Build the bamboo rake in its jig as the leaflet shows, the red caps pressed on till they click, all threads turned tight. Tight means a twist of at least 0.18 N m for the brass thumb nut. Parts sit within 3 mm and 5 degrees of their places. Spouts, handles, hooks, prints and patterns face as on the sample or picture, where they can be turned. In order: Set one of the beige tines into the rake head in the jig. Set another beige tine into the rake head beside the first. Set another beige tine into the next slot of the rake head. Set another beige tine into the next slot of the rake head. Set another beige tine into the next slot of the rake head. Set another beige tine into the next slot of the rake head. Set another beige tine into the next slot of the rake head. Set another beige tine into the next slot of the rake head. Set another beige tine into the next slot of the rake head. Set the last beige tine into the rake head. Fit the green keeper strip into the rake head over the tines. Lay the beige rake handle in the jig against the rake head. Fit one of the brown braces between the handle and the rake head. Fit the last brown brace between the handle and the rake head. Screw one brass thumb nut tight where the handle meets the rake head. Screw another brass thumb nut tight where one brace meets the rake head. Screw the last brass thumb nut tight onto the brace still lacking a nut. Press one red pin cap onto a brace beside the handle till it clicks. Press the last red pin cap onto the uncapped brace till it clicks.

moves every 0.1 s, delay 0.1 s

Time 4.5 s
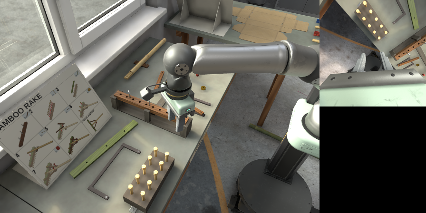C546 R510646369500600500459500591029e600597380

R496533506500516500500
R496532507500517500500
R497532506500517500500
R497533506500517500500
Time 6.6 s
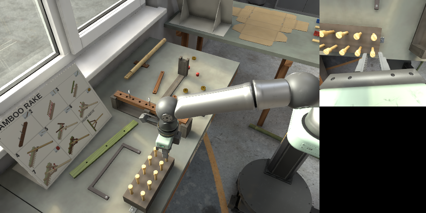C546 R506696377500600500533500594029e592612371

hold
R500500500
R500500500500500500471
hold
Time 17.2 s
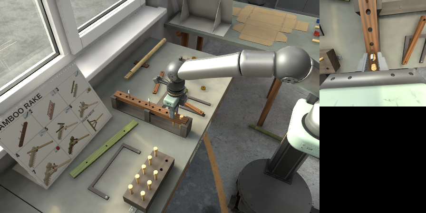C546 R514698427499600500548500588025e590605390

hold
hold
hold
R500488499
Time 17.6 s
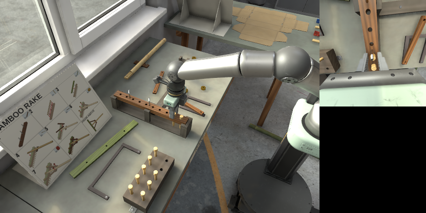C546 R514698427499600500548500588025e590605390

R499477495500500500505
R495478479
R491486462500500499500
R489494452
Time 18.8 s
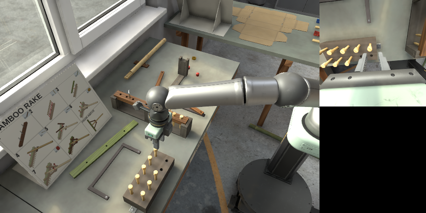C546 R497690383500600501548499588030e587616377

R496501499499500500500
hold
hold
R500509500
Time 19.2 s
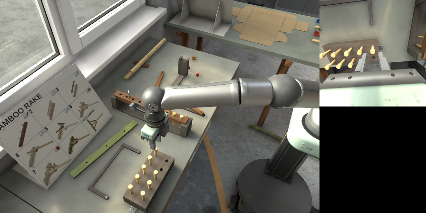C546 R495690383500600500548500588030e585620379

R500518500
R500521500
R500518501
R500511500
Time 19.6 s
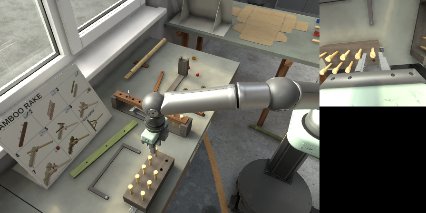C546 R495697383500600500548500588030e584622378

hold
hold
R500499500500500500470
hold
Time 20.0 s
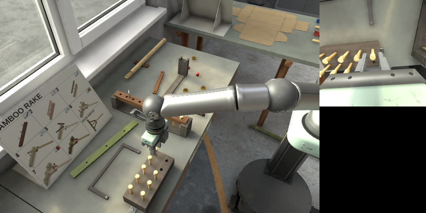C546 R495699383500600500548500588029e584623378

R500500501
hold
R500500500
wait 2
R500489500
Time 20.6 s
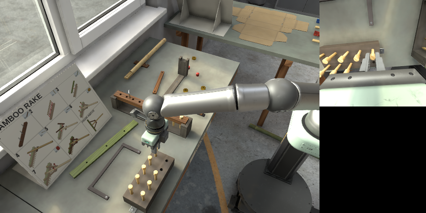C546 R495699383500600500548500588014e584623378

R500477501
R501467504
R502463509
R505469524
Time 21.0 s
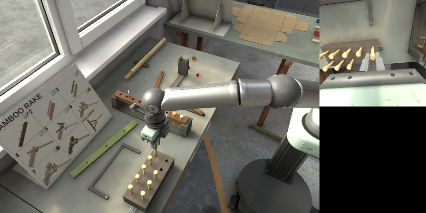C546 R495690384500600500548500588014e585619379

R507480540e505484511
R508487548
R509489548
R509490549
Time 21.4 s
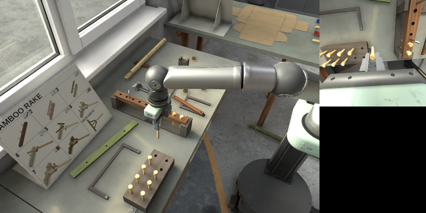C546 R497680396500600500548500588014e587612384

R510491549
R511495547
R512499543
R511503533
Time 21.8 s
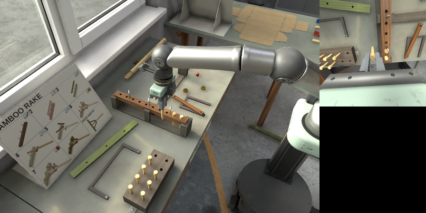C546 R502676420500600500548500587014e588606393

R509505521
R505504510
hold
hold
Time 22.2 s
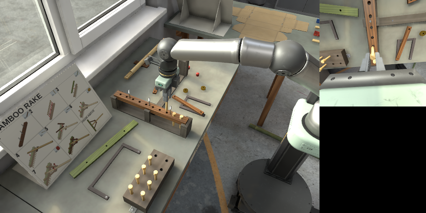C546 R506677430500600500548500588014e589604397

hold
R500506500
R501512499
R500517499
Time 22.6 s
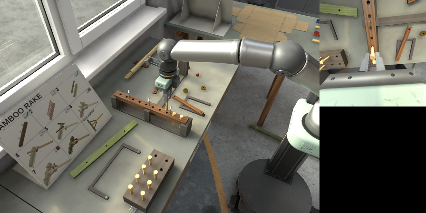C546 R506679431500600500548500587014e589604397

R500521500
R500528501e494511495
R500531500
R500528499
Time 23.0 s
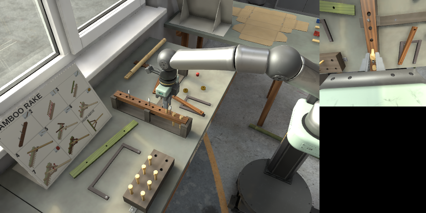C546 R506690431500600500548500588014e587607395

R500521500500500500511
R500511500
R500503500
hold
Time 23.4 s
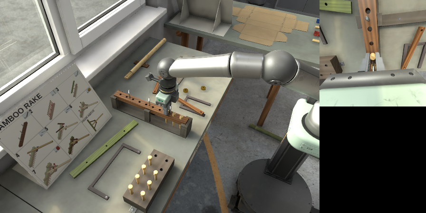C546 R506698431500600500548500587014e585611395

hold
hold
hold
hold
R500488500
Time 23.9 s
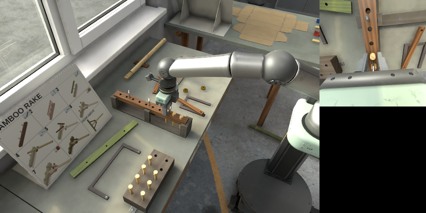C546 R506697431500600500548500588025e585611395

R500475499501500501505
R499464495501500502500
R497459487501500502500
R495466473502500503500
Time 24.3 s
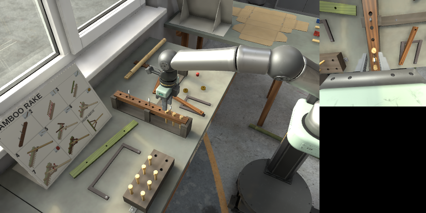C546 R506685429498600501548500587030e587607394

R494480460502500503500
R493495452502500503500
R492505451501500503500
R492510450501500502500e504510473
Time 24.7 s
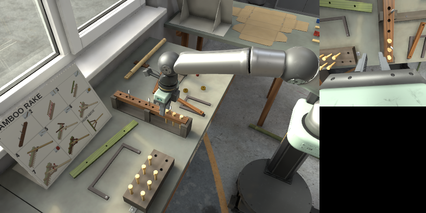C546 R503678411493600504548500588030e592603386

R492511450501500502500
R492511450501500503500
R493510451501500503500
R493510450502500502500
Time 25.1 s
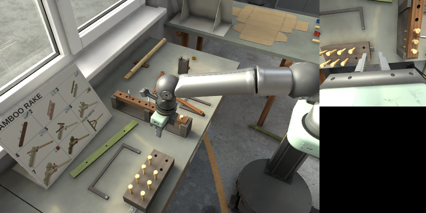C546 R499683389490599505549500587030e593607375

R492511450502500502500
R492510452501500503500
R493509456
R495507465500500502500
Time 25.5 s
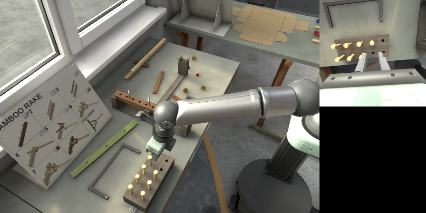C546 R496687370487599508549500587030e594615366

R496506476
R498502488
hold
hold
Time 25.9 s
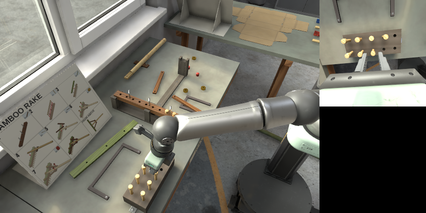C546 R495689358485599508549500587030e593620363

hold
R500510500
R500519500501500500500
R500521500
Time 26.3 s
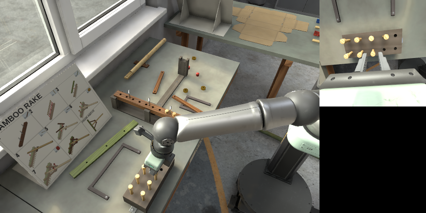C546 R495692359485599508549500587030e593620363

R500517500
R500511500
hold
hold
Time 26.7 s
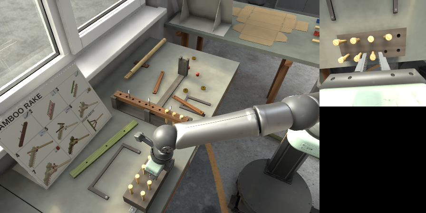C546 R495699359485598509549500587030e592623362

R500499500500500500470
hold
hold
hold
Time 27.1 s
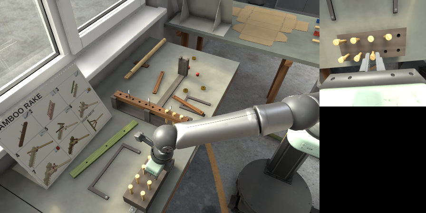C546 R495698359485598509549500587014e592623362

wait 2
R500488500e503498498
R500475501
R500465505
R500463514500500500500
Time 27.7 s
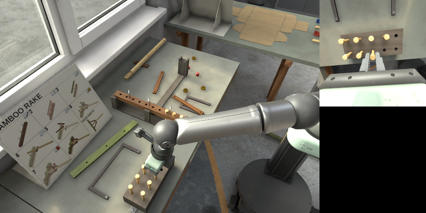C546 R495691359485598509549500587014e593622362

R500472530
R500485545
R499492552
R500493553
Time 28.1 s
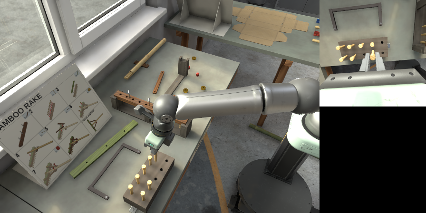C546 R495681374485598509549500587014e594613367

R500494553
R500494553
R500494553
R499494553e494496521
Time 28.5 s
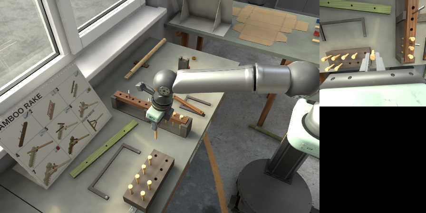C546 R495678397485598509548500587014e592608377

R499493552
R500494552
R503497551
R506501547
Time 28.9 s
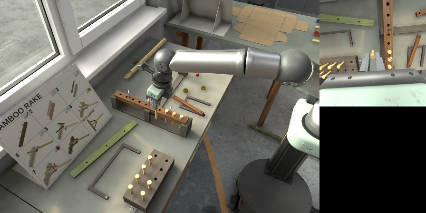C546 R495675421485598509549500587014e590606387

R508504536
R508505524
R505504511501500500500
hold
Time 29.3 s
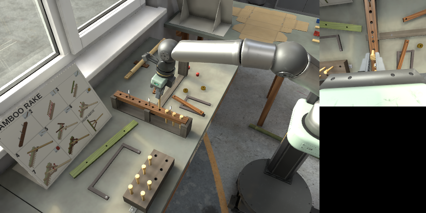C546 R498677435485598509549500587014e589604395

hold
R500506500
R501513500
R500518499
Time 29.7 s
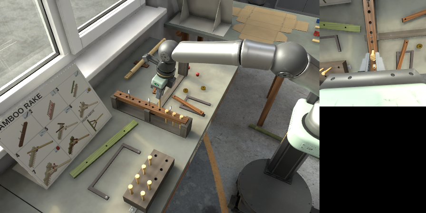C546 R498679435485598509549499587014e589604395

R500520499
R500527500
R500532501e493513496
R500529500
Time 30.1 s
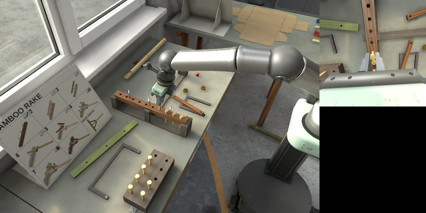C546 R498689435485598509549499587014e587607394

R500521500500500501511
R500510500
R500503500
hold
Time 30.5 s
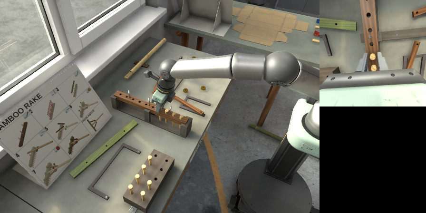C546 R498697435484598509549500587025e585610393

hold
hold
hold
R500489498
R499480493500500499505
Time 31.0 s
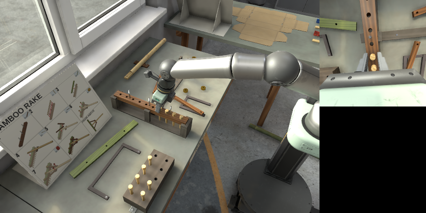C546 R498697435484598509549500587025e585610393

R497483476
R494493458
R493498450
R492499450
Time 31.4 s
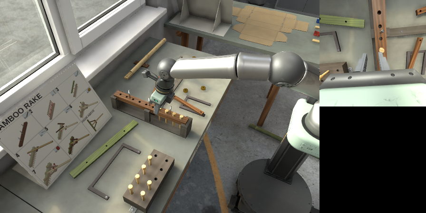C546 R497691425485598509548499587030e587609388

R492499449
R493498448
R493498449499500500500e502511480
R493499449e501514480
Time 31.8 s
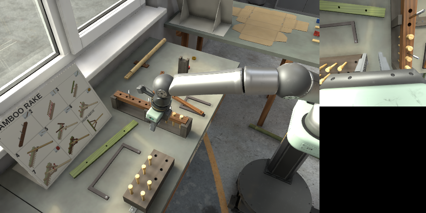C546 R494690405485598509549499587030e589612379

R493499450
R493499454
R494500464
R496500475
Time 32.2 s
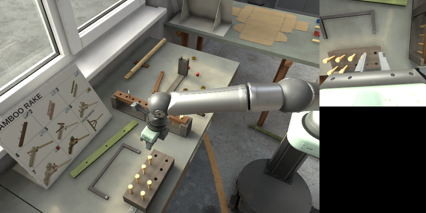C546 R490689380485598509549500587030e589618372

R498500488
R500499496
R500500500
R500500500
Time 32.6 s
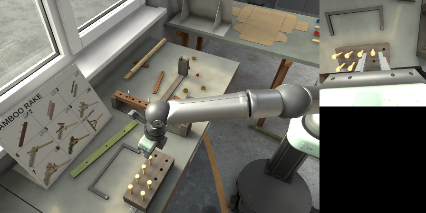C546 R489689374485598509549500587030e588621370

R500502501
R500509500
R500518500
R500521500
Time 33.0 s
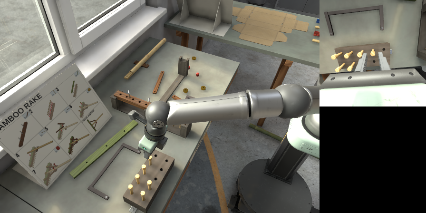C546 R489691374485598509549500587030e588621370

R500518500
R500510500
R500503500
hold
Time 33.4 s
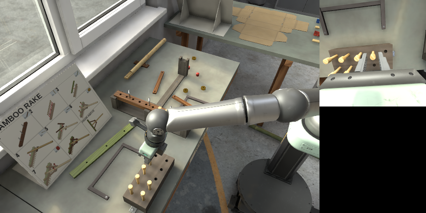C546 R489698374485598509549500587030e587624369

R500500500500500500470
hold
hold
hold
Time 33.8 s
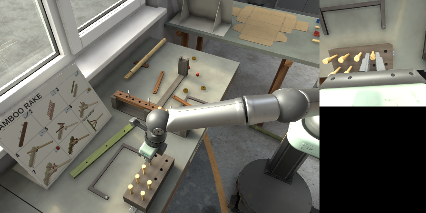C546 R489698374485598509549500587014e587624369

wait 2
R500488500
R500475501
R500464506
R499463513
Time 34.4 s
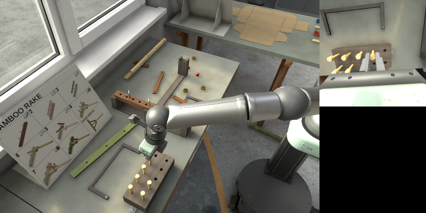C546 R489693374485598509548500587014e588622370

R498471530
R498484546
R498491553e496491520
R498493553e495494520
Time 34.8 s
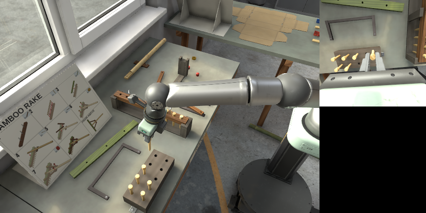C546 R489681386485598509549500587014e588615377

R498493553
R497492554
R497492553
R498493552
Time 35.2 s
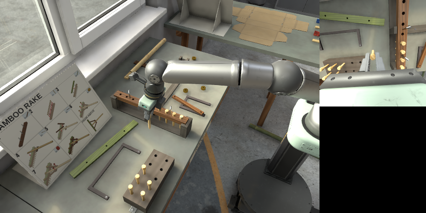C546 R488677410485598508549500587014e585613387

R502496551
R504500548
R507503537
R508506525
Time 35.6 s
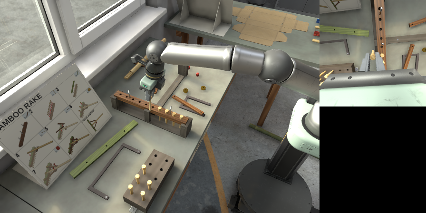C546 R488676433485598508548500587014e583612399

R505504511
hold
R500500500
R500500500
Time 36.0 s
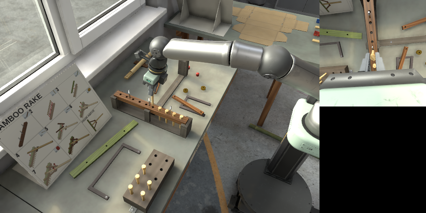C546 R491677439485598508549500587014e584611401

R500501500
R500506499
R501512499
R500518500
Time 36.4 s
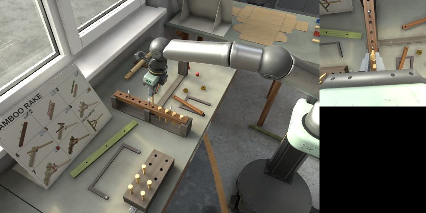C546 R491679439485598509549500587014e583611401

R500521500e496508495
R500527501e495510495
R500531500e495511497
R500528500e496510498
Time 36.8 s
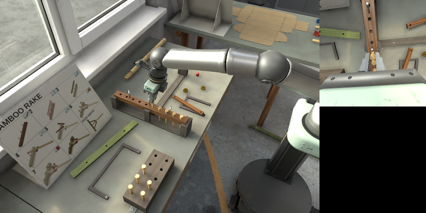C546 R491690439485598509549500587014e582614400

R500521500500500500511
R500511500
hold
hold
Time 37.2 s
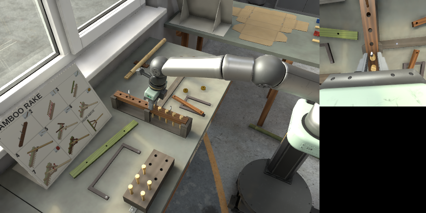C546 R491697439485599508549500587025e580618399

hold
R500500500
hold
hold
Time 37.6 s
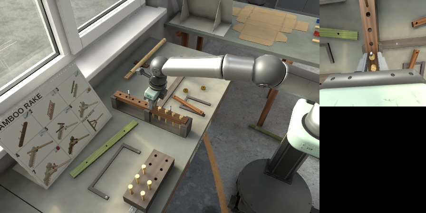C546 R491697439485598508549500587025e580618399

hold
hold
hold
hold
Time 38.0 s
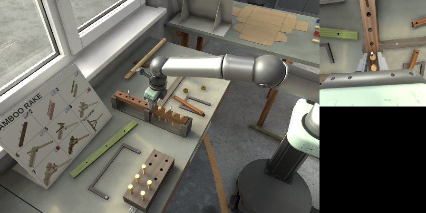C546 R491697439485598508549500587025e580618399

hold
hold
hold
R500489497500500501500
R500479491501500502505
